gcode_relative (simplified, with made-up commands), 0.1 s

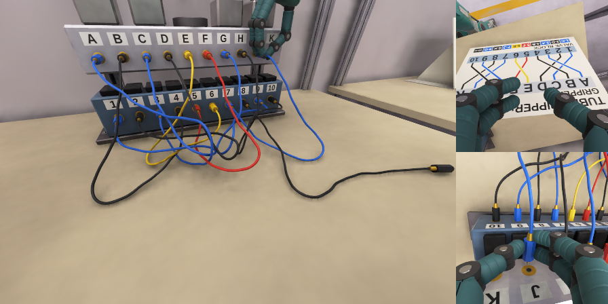R 576 -259 173, 3 26 -96, -14 96 26, 7, tips 0 -16 145, 12 9 146, -12 8 146. L 264 454 362, -1 1 -100, 30 95 1, 27, tips 0 22 146, 12 -21 147, -12 -21 147. Base. Head -20 35. Camera 190 -30 199, 77 -28 -58, -34 -94 0

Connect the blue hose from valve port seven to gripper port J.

T1 G91 G1 X2.9 Y0.0 Z-0.1 A0.0 B0.0 C0.3 S0.0
T2 G91 G1 X0.0 Y0.0 Z0.0 A0.0 B0.0 C0.0 S26.6
